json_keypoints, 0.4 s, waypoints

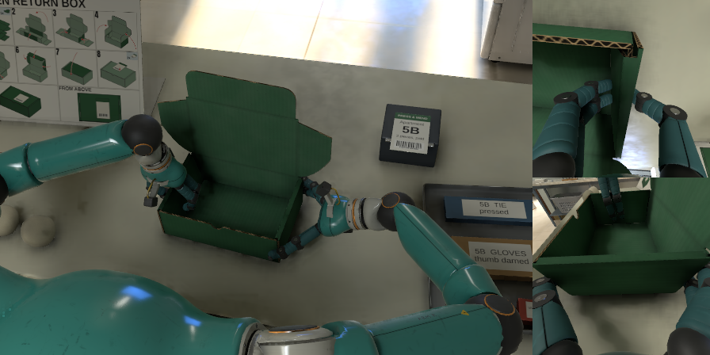R 518 -106 38, 4 92 -39, 100 -5 0, 126, tips 0 -90 135, 12 97 132, -12 88 137. L 522 119 37, 19 -6 -98, 5 100 -5, 17, tips 0 16 143, 12 -19 146, -12 -19 147. Base. Camera -245 -333 1061, 63 21 -75, 25 -97 -6
{"right": {"points": [512.6, -216.7, 84.4, 444.8, -102.8, 37.9, 590.7, -109.8, 37.4], "thumb": [0.0, -90.4, 134.8], "index": [11.5, 96.9, 132.0], "middle": [-11.5, 87.6, 137.2]}, "left": {"points": [498.7, 126.1, 154.6, 522.9, 137.8, 36.2, 521.0, 100.4, 38.0], "thumb": [0.0, 15.5, 143.0], "index": [11.5, -19.4, 146.1], "middle": [-11.5, -18.7, 146.9]}, "base": [0.0, 0.0, 0.000]}

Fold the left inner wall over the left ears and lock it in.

{"right": {"points": [512.8, -218.0, 84.7, 444.9, -104.0, 38.4, 590.8, -111.1, 37.6], "thumb": [0.0, -83.0, 139.0], "index": [11.5, 97.8, 132.0], "middle": [-11.5, 75.0, 143.1]}, "left": {"points": [498.8, 126.5, 155.6, 522.7, 128.9, 37.6, 521.7, 109.0, 38.6], "thumb": [0.0, 1.7, 137.9], "index": [11.5, -6.5, 141.2], "middle": [-11.5, -1.6, 140.6]}, "base": [0.0, 0.1, 0.000]}
